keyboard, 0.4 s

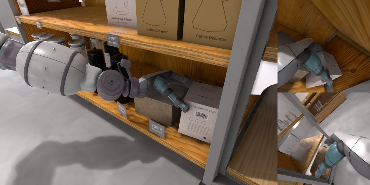R 153 2 -15, 34 35 87, 90 14 -40, 119, tips 21 -14 152, 30 130 154, 6 130 155. L 145 307 471, 84 28 -46, -48 0 -88, 115, tips 20 14 152, 30 -125 155, 6 -118 154. Camera 438, -3 53 85, 100 6 0

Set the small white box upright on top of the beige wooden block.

L> a16 r20 s16 e1 x15
